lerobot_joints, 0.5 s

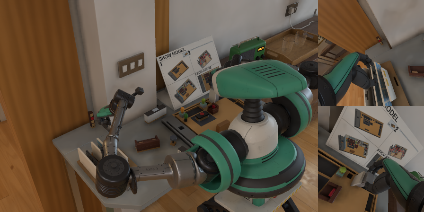R joints 117 81 -111 109 66 -55 40, 548 -379 111, 2 -4 -100, 100 -7 3, 29, tips 15 24 124, 24 67 126, 6 68 125, -10 42 56, -22 41 51. L joints 124 72 -102 118 71 -76 59, 524 280 204, 0 0 -100, -98 -18 0, 42, tips 15 -18 124, 24 -75 125, 6 -75 125, -10 -40 66, -21 -39 60. Torso joints 202. Base. Camera -405 777 1070, 63 -50 -59, -63 -77 -1
{"right_j1.pos": 117.3, "right_j2.pos": 80.6, "right_j3.pos": -110.7, "right_j4.pos": 108.8, "right_j5.pos": 66.0, "right_j6.pos": -55.1, "right_j7.pos": 40.2, "right_grip.pos": 30, "right_thumb_x.pos": 15.1, "right_thumb_y.pos": 23.6, "right_thumb_z.pos": 124.2, "right_index_x.pos": 24.0, "right_index_y.pos": 67.5, "right_index_z.pos": 125.7, "right_middle_x.pos": 6.0, "right_middle_y.pos": 68.1, "right_middle_z.pos": 125.1, "right_ring_x.pos": -10.3, "right_ring_y.pos": 41.9, "right_ring_z.pos": 56.1, "right_little_x.pos": -21.8, "right_little_y.pos": 41.1, "right_little_z.pos": 50.9, "left_j1.pos": 124.3, "left_j2.pos": 71.7, "left_j3.pos": -102.3, "left_j4.pos": 117.7, "left_j5.pos": 70.7, "left_j6.pos": -75.7, "left_j7.pos": 58.7, "left_grip.pos": 44, "left_thumb_x.pos": 15.0, "left_thumb_y.pos": -18.5, "left_thumb_z.pos": 124.3, "left_index_x.pos": 23.8, "left_index_y.pos": -75.0, "left_index_z.pos": 125.2, "left_middle_x.pos": 6.3, "left_middle_y.pos": -75.5, "left_middle_z.pos": 125.5, "left_ring_x.pos": -9.7, "left_ring_y.pos": -39.9, "left_ring_z.pos": 65.9, "left_little_x.pos": -21.4, "left_little_y.pos": -38.9, "left_little_z.pos": 59.7, "t1.pos": 201.9, "forward.pos": 0.0, "left.pos": 0.0, "turn_left.pos": 0.0}

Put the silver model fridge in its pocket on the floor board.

{"right_j1.pos": 117.1, "right_j2.pos": 80.5, "right_j3.pos": -110.6, "right_j4.pos": 108.6, "right_j5.pos": 66.7, "right_j6.pos": -55.1, "right_j7.pos": 40.1, "right_grip.pos": 32, "right_thumb_x.pos": 14.5, "right_thumb_y.pos": 21.9, "right_thumb_z.pos": 124.4, "right_index_x.pos": 23.9, "right_index_y.pos": 68.2, "right_index_z.pos": 125.8, "right_middle_x.pos": 6.2, "right_middle_y.pos": 68.8, "right_middle_z.pos": 124.8, "right_ring_x.pos": -10.5, "right_ring_y.pos": 42.0, "right_ring_z.pos": 56.0, "right_little_x.pos": -21.6, "right_little_y.pos": 41.6, "right_little_z.pos": 50.9, "left_j1.pos": 124.3, "left_j2.pos": 71.7, "left_j3.pos": -102.3, "left_j4.pos": 117.7, "left_j5.pos": 70.7, "left_j6.pos": -75.7, "left_j7.pos": 58.7, "left_grip.pos": 44, "left_thumb_x.pos": 15.0, "left_thumb_y.pos": -18.6, "left_thumb_z.pos": 124.3, "left_index_x.pos": 23.7, "left_index_y.pos": -75.1, "left_index_z.pos": 125.2, "left_middle_x.pos": 6.3, "left_middle_y.pos": -75.5, "left_middle_z.pos": 125.5, "left_ring_x.pos": -9.8, "left_ring_y.pos": -39.9, "left_ring_z.pos": 66.0, "left_little_x.pos": -21.2, "left_little_y.pos": -38.9, "left_little_z.pos": 59.7, "t1.pos": 201.8, "forward.pos": 0.0, "left.pos": 0.1, "turn_left.pos": 0.0}
